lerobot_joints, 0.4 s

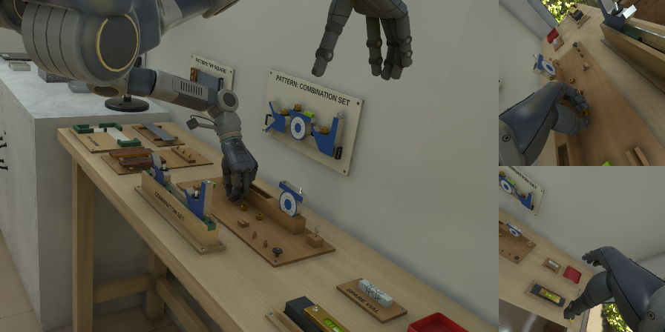R joints -27 107 55 109 -79 -113 -77, 411 -321 442, 0 0 -100, 100 0 0, 96, tips 15 -12 123, 21 106 124, 4 106 125, -13 107 122, -28 104 102. L joints 24 60 -69 32 95 -73 -94, 582 169 18, 0 0 -100, 0 100 0, 11, tips 16 -35 124, 24 -61 125, 6 -61 125, -10 -40 63, -21 -39 57. Torso joints 693. Base. Camera -96 -798 534, 56 75 -34, 82 -56 12
{"right_j1.pos": -27.0, "right_j2.pos": 106.5, "right_j3.pos": 54.6, "right_j4.pos": 109.2, "right_j5.pos": -79.4, "right_j6.pos": -112.7, "right_j7.pos": -77.2, "right_grip.pos": 100, "right_thumb_x.pos": 15.0, "right_thumb_y.pos": -12.1, "right_thumb_z.pos": 123.1, "right_index_x.pos": 21.1, "right_index_y.pos": 105.7, "right_index_z.pos": 124.2, "right_middle_x.pos": 4.0, "right_middle_y.pos": 106.3, "right_middle_z.pos": 125.3, "right_ring_x.pos": -12.5, "right_ring_y.pos": 106.7, "right_ring_z.pos": 121.6, "right_little_x.pos": -28.1, "right_little_y.pos": 104.4, "right_little_z.pos": 102.2, "left_j1.pos": 24.3, "left_j2.pos": 59.6, "left_j3.pos": -69.1, "left_j4.pos": 32.0, "left_j5.pos": 95.2, "left_j6.pos": -73.4, "left_j7.pos": -94.3, "left_grip.pos": 12, "left_thumb_x.pos": 15.5, "left_thumb_y.pos": -34.9, "left_thumb_z.pos": 124.1, "left_index_x.pos": 23.5, "left_index_y.pos": -61.4, "left_index_z.pos": 125.4, "left_middle_x.pos": 6.4, "left_middle_y.pos": -60.5, "left_middle_z.pos": 125.2, "left_ring_x.pos": -9.7, "left_ring_y.pos": -40.1, "left_ring_z.pos": 63.1, "left_little_x.pos": -21.1, "left_little_y.pos": -39.3, "left_little_z.pos": 56.9, "t1.pos": 692.8, "forward.pos": 0.0, "left.pos": 0.0, "turn_left.pos": 0.0}

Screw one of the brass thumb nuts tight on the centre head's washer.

{"right_j1.pos": -27.1, "right_j2.pos": 106.6, "right_j3.pos": 54.5, "right_j4.pos": 109.3, "right_j5.pos": -79.5, "right_j6.pos": -112.8, "right_j7.pos": -77.3, "right_grip.pos": 100, "right_thumb_x.pos": 14.9, "right_thumb_y.pos": -12.0, "right_thumb_z.pos": 123.1, "right_index_x.pos": 21.1, "right_index_y.pos": 105.6, "right_index_z.pos": 124.2, "right_middle_x.pos": 3.9, "right_middle_y.pos": 106.3, "right_middle_z.pos": 125.3, "right_ring_x.pos": -12.6, "right_ring_y.pos": 106.7, "right_ring_z.pos": 121.6, "right_little_x.pos": -28.1, "right_little_y.pos": 104.3, "right_little_z.pos": 102.2, "left_j1.pos": 33.5, "left_j2.pos": 58.7, "left_j3.pos": -73.3, "left_j4.pos": 47.3, "left_j5.pos": 93.1, "left_j6.pos": -70.0, "left_j7.pos": -80.0, "left_grip.pos": 0, "left_thumb_x.pos": 15.4, "left_thumb_y.pos": -41.4, "left_thumb_z.pos": 122.0, "left_index_x.pos": 22.9, "left_index_y.pos": -57.8, "left_index_z.pos": 124.5, "left_middle_x.pos": 6.2, "left_middle_y.pos": -56.5, "left_middle_z.pos": 123.7, "left_ring_x.pos": -9.7, "left_ring_y.pos": -40.1, "left_ring_z.pos": 59.1, "left_little_x.pos": -20.7, "left_little_y.pos": -39.4, "left_little_z.pos": 54.1, "t1.pos": 692.9, "forward.pos": 0.0, "left.pos": 0.0, "turn_left.pos": 0.0}
